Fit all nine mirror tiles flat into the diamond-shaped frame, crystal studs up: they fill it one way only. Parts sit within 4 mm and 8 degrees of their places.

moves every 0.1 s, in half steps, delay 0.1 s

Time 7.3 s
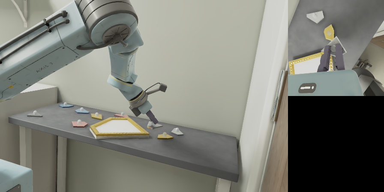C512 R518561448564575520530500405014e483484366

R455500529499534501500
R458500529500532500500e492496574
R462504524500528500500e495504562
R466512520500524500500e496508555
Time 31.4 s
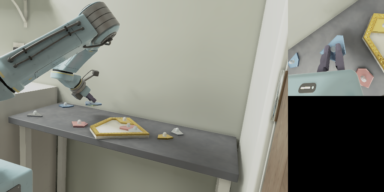C512 R452561503550565557575500434014e468484422

R528500480500462500500
R528500480500464500500
R528500477500464500500e544518423
R525500477500462500500e540520425
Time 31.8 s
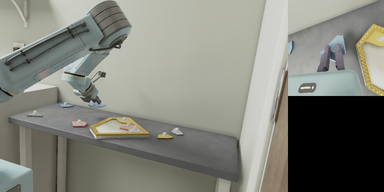C512 R458561498533565569591499458014e477485406

R527500478501462501500
R527500478500462503500
R527500478499464501500
R525500480500464500500
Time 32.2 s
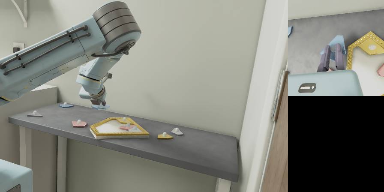C512 R464561493512565575599500485014e484488390

R527500478500462500500
R525500477500462500500
R524500479500464500500
R524500481500464500500
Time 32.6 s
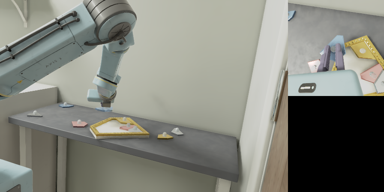C512 R469561488491565575599499512014e481482383

R525498480500464500500
R522498477500464500500
R521504479500466500500
R518512481500472500500
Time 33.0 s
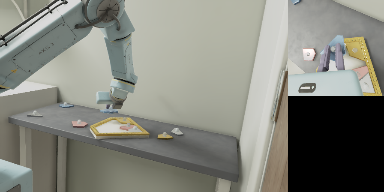C512 R475561484472566570592499538014e474474388

R513520487500480500500
R508522491500486500500
R504516496500492500500
hold
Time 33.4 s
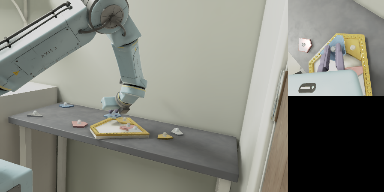C512 R477565481462566565586499551014e476477390

hold
hold
R497510497
R497520494
R499524496
